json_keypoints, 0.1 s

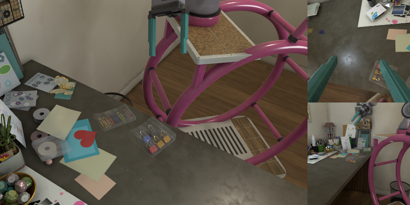R 477 282 1100, 13 67 -73, 69 -59 -42, 80. Camera 724 881 1498, -26 -69 -67, -96 27 10
{"arm": {"points": [462.0, 201.9, 1187.8, 442.6, 311.7, 1121.0, 511.7, 252.9, 1079.0]}}

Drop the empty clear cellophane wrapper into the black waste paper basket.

{"arm": {"points": [462.2, 202.3, 1188.0, 442.8, 312.1, 1121.2, 511.9, 253.3, 1079.2]}}
